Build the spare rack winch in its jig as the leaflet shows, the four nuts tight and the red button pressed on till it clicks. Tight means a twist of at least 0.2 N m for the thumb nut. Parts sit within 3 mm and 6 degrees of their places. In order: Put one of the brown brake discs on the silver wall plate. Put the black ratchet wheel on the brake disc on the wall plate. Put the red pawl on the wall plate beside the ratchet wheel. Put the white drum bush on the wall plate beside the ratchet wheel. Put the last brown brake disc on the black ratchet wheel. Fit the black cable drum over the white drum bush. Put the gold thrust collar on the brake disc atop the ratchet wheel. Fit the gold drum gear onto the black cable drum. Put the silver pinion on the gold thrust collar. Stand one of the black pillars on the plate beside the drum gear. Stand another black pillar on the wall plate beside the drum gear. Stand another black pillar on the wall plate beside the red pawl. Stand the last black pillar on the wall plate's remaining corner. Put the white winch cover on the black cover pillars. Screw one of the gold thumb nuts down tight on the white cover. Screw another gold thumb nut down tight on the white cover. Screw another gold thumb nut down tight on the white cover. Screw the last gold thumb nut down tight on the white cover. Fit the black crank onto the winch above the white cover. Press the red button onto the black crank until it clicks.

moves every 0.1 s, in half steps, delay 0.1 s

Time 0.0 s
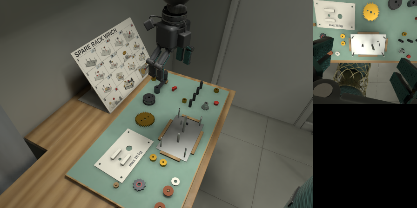C545 R514595383500600500567500574112e629507394

hold
R501508487
R501520468
R502534444
R502546425
R502552414e471492470
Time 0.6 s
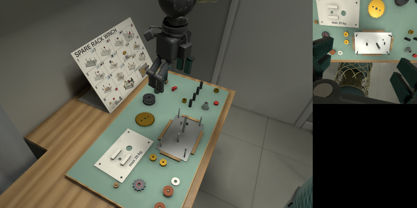C545 R514601374500600500567500574112e627506392

R503554412e469494472
R503556412e465494465
R503556412e462494462
R501554409e461496459
R503554410e458496456
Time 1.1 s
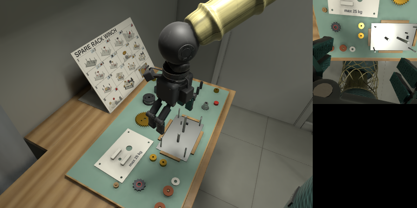C545 R515617349501600501567499574112e618504381

R503554412e456498455
R502552418
R503544432
R501528452
R500514474
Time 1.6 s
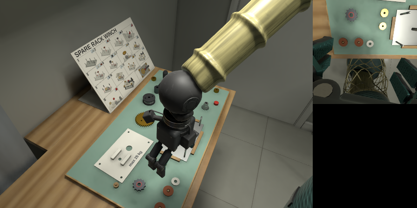C545 R516630328501600501567499574112e606503368

R502506490
hold
hold
R500502500500500500489
R498522499500498500500
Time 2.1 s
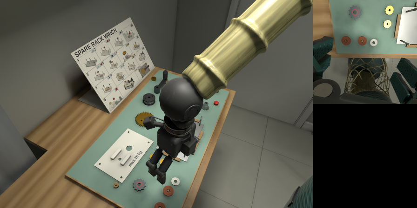C545 R516632326500600500567500574112e604503366

R499546497500496500469
R499570493500496500500e457522499
R498586490500494500475
R497590492499494502500
R499586493499494502491
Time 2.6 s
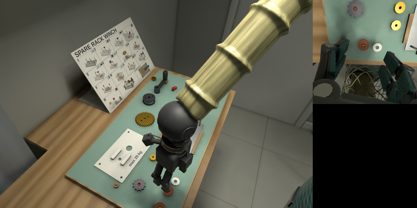C545 R516649325501600500564500577063e595508365

R500564494
R501542498500498500500
R500518500
R500504500
hold
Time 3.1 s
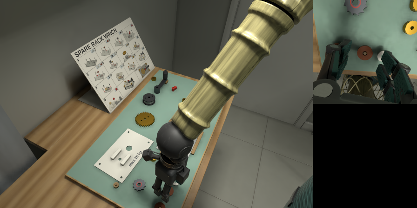C545 R516662324500600500562500578060e585514361

hold
R500514500500500500485e490508502
R500528500e484512497
R500526500e483510493
R500516500e489506495
R502508501e494502498
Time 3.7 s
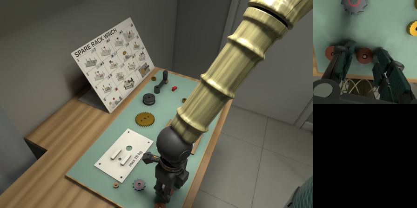C545 R516666324500600500562500578045e582516360

Re498500499
hold
R501500498500500500478
hold
hold
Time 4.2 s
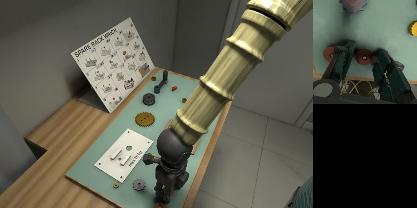C545 R516667324500600500562500578045e581516360

hold
hold
R500498500500500500492
hold
hold
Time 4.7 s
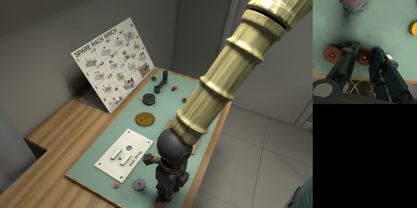C545 R516667324500600500562500578030e581516360

hold
R500478500
R502454505500502500500
R508444532500508500500e549476527
R516448559500516500500e558476542
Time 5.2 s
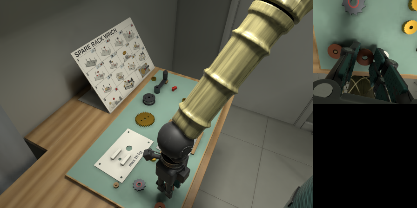C545 R516662324500600500563500578029e585513361

R522458581500520500500e561478545
R526464592500522500500e560480543
R526468593501524498500e559484540
R524468593503526499500e557486535
R526470593503526499500e558486531
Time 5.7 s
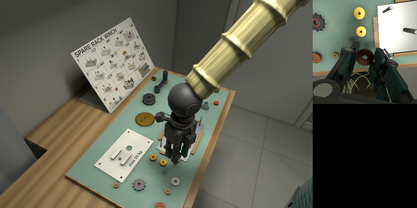C545 R522650348500600499578501563029e602508374

R527470596500524500500
R527472596500524500500
R525474595503524499500
R523482590503524499500e538496523
R521492583503522499500e531500524
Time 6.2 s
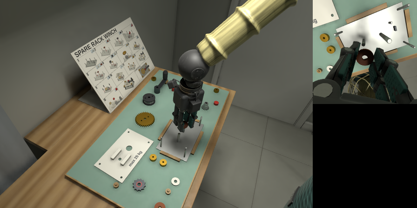C545 R529642375499600499590501543029e618505383

R515506561501516498500
R509514534501510498500
R503512514
hold
hold
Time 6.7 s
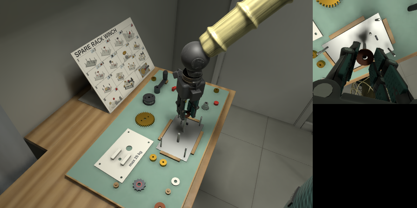C545 R532644386500600500595500533029e621506388

hold
R501502498
R502504496499500502500
R502506496
R502508496
R500510496
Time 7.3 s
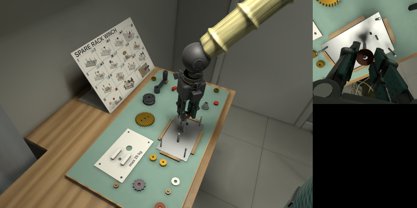C545 R533645386500600499594501533029e621506388

R499510497
R500506500
hold
R500500500
hold
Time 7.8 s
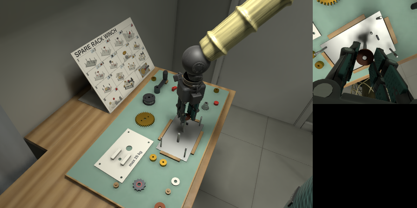C545 R533647386500600499594501533029e620506388

hold
R500522500
R500544500
R500558500
R500560500e462524512
R500560500e460524511
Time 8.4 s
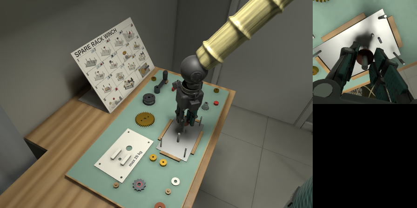C545 R533655386500600499595500533029e614509388

R500556500e460522507
R501542498e467514501
R501526498e481510503
R502512501e493506501
Re498502499
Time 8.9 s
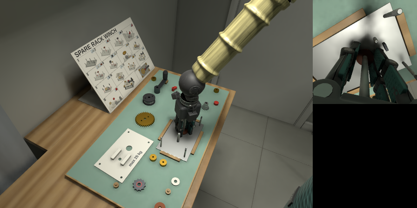C545 R533668386500600499595500533029e605514390

hold
hold
R500500500
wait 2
R500500500500500500504
R500500500500500500510
hold
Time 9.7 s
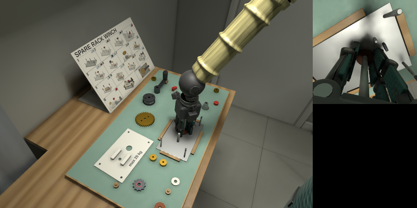C545 R533668386500600499595500533033e605514390

hold
hold
R500478500
R501450498
R501422498
R501408498e565468495
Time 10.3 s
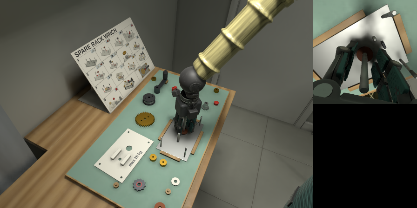C545 R533663386500600499595501533040e609512389

R494404493e560472491
R484414480501498498509e543476481
R465452450501494498500e494488474
R447494425500492500512e451500466
R437518417500492500500e429508463
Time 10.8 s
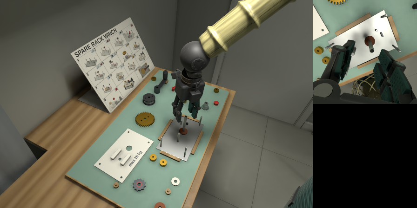C545 R529641380500600500594500535048e620505385

R437524417500492500507e424514464
R442528417500492500500e424518464
R440532416499492502505
R440534416497492501500
R440532416497492501500
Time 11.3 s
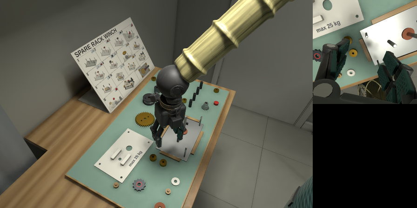C545 R513647357500600501591500542069e599509373

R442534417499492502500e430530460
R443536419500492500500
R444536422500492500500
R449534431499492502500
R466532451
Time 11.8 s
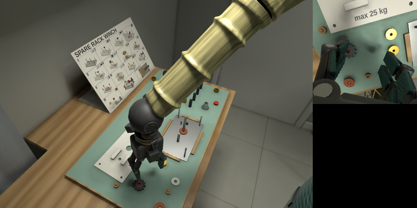C545 R497657335501600501588499548069e580517360

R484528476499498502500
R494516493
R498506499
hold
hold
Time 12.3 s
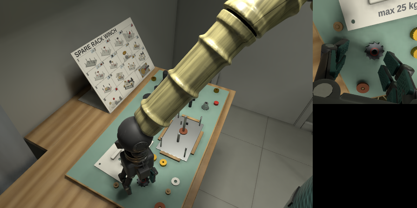C545 R492662328500600500586500550069e573521355

hold
R509498510500514500500e507496505
R516498520500528500500
R521500528500538500500
R524498532500544500500e518484499
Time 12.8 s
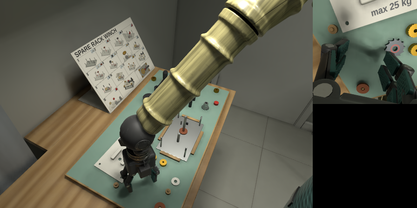C545 R494663330500600500591500541069e574520356

R520498526500538500500e516492518
R514500519500526500500e512496514
R507500509500512500500e506496502
R503500499
hold
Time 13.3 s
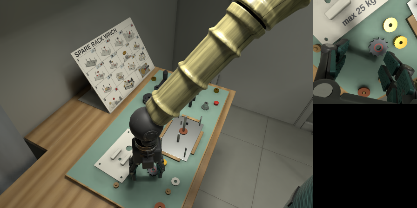C545 R498662336500600500599500513069e578518357

hold
R505500504500516500500
R510500507500534500500
R514498508500546500500e508490486
R516498509500554500500e510492498
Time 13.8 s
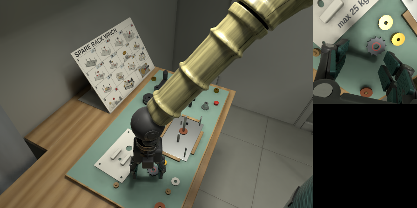C545 R499663337500600500600500501069e578516354

R513500510500546500500
R510500507500530500500e506494496
R506498500500514500500e504498506
R502500501
R499500502
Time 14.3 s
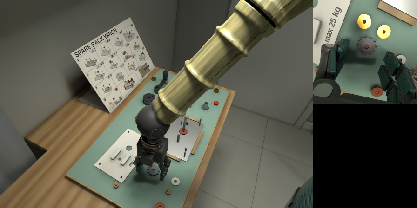C545 R502662338500600500594500466069e580515353

R498500499500500500500
hold
hold
R500516500500500500485
R500532500e481518514
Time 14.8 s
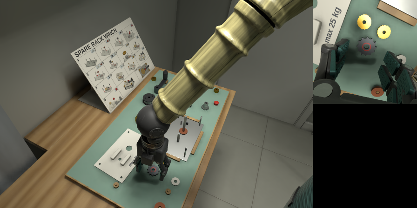C545 R502663339500600500594500466069e580515353

R498532499e482522523
R499522502500502500500e488516519
hold
R501502498
hold
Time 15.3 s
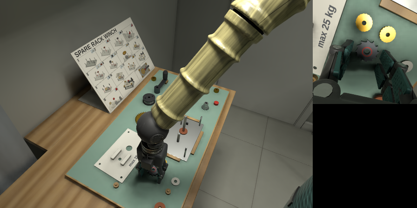C545 R502669339500600500594500465054e576519357

R500500500500500500477
hold
hold
hold
hold
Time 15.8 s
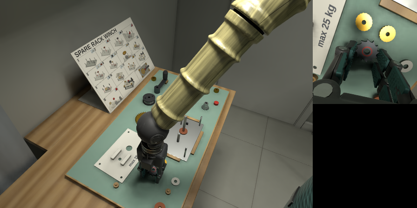C545 R502669339500600500594500465041e576519356

hold
R502478501
R504454506
R520438526500494500500
R534436547500488500500e566468550
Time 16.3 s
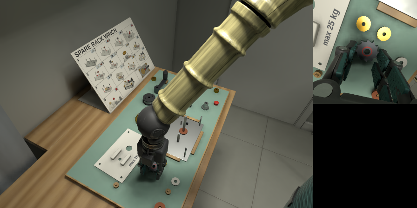C545 R503662340500600500594500466041e580516357

R546442565498486499500e574470566
R551450574499484497500e575476564
R553456575501482498500e577480563
R557460576503482499500e578484561
R558464579501482498500
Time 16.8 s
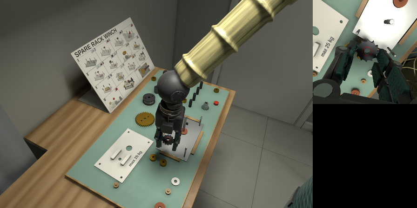C545 R516648359499600500598500481041e600508373

R557468581501482498500
R556478578501482498500e576500556
R552488572501482498500e566506554
R536504552501488498500e539508536
R521514528503494499500e514506519
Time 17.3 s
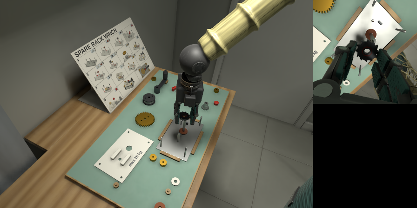C545 R531642380500600499600500498041e621507390

R508512512503496499500e501502507
hold
hold
hold
hold
R500504500
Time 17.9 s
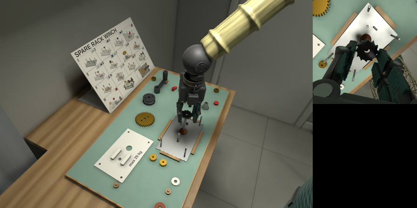C545 R533644382500600500600500500041e623508393

R500508500
R498510499
R498508499
R500506500
hold
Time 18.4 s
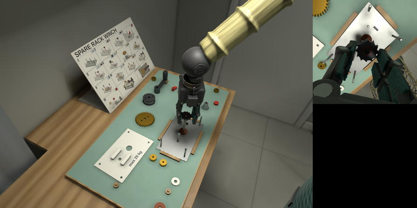C545 R533646382500600500600500500041e622509393

hold
hold
R500520500
R500540500
R500554500e465516505
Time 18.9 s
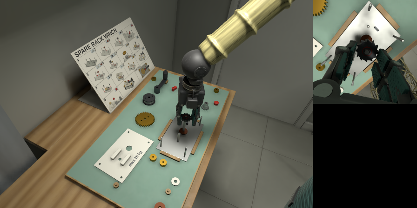C545 R533649382500600500600500500041e620509393

R502558501e461518505
R502558501e460518503
R500552500e461518499
R500540500e470514498
R500524500e481508499
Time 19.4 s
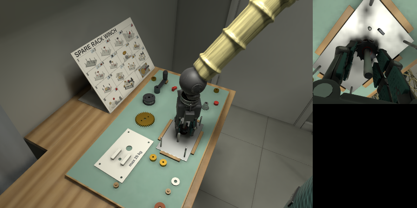C545 R533665382500600500600500500041e609514394

R500508500e492502499
Re498500499
hold
hold
R500500500500500500510
R500500500500500500507
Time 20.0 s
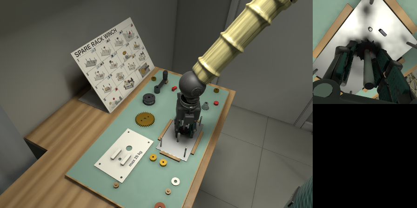C545 R533667382500600500600500500041e607516394

hold
hold
hold
hold
R501478498
R501452498
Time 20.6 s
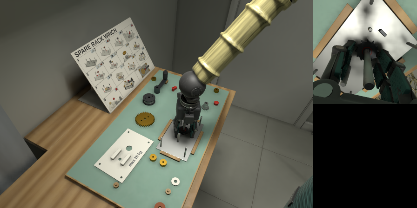C545 R533666382500600500600500500048e607516394

R502426501e555474499
R501410503e566474502
R498408514500494500500e568480509
R496420529500484500497e562494524
R495458559501468498500e544522555
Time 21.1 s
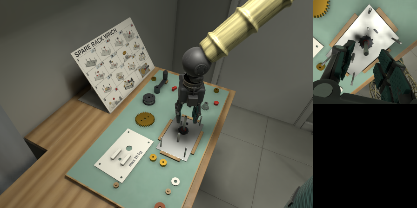C545 R533644384499600500600501504048e622509394

R490494589499452497497e529548580
R489518604498444499500e522562587
R489524602500444500500e517564583
R490524596502444501500e514564575
R488528595502446501500e511564567
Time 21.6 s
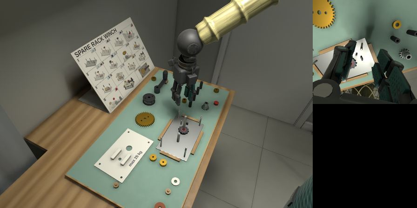C545 R530643406500600499590500544044e631522414

R489532597503446499500e508566562
R489532597503446499497
R490530596502446501500
R490530596502446501496
R490530591502448501500e503562545
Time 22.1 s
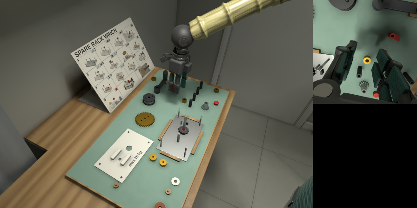C545 R526652436500600500551500586040e634539431

R490530580500454500500e501558539
R494532556500468500500e496542524
R495528526502484501500e495524513
R497516507
hold
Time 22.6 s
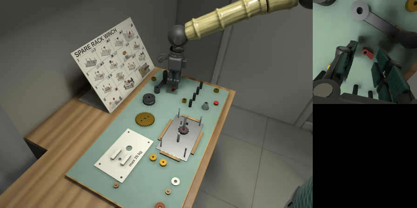C545 R525660452500600499523501597040e633553440

hold
R500498500
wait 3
R499498497
hold
hold
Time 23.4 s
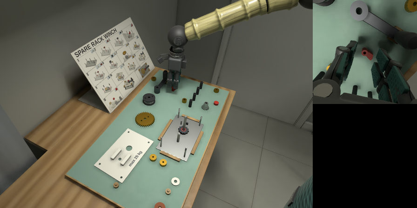C545 R524660452500600500523500597040e633553440

hold
R498516499500494500486
R499530497500490500485
R498530499500492500500
R500520500
R501510498
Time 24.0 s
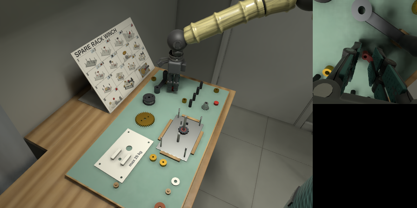C545 R524664451500600500519500598025e631555441

hold
hold
R500500500500500500475
hold
hold
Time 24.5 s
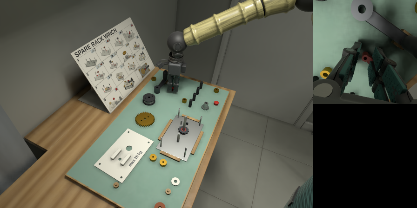C545 R524666451500600500518500598025e631555441

hold
hold
hold
R500476496500502500500
R502454486500510500500e513478490
